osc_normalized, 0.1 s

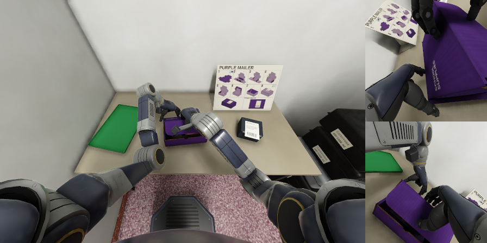R 478 -16 969, 20 9 -97, 93 30 22, 55, tips 16 13 125, 21 83 125, 4 83 125, -12 80 122, -27 81 109. L 588 78 881, -4 10 -99, -41 91 11, 96, tips 15 11 123, 23 -104 125, 7 -104 125, -10 -40 66, -21 -39 59. Base. Head 0 52. Camera 109 -1 1459, 61 0 -79, 0 -100 0

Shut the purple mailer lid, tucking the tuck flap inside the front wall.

[0.024, 0.000, -0.008, 0.006, -0.035, 0.015, 0.25, 0.001, 0.010, 0.001, 0.000, 0.000, 0.000, 0.000, -0.010, 0.000, 0.000, 0.000, 0.000, 0.000, 0.000, 0.000, 0.000, 0.000, 0.000, 0.000, 0.000, 0.000, -1.00, 0.000, 0.000, 0.000, 0.000, 0.000, 0.000, 0.000, 0.000, 0.000, 0.000, 0.000, 0.000, 0.000, 0.000, 0.000, 0.000, 0.000, 0.000, 0.000, 0.000]
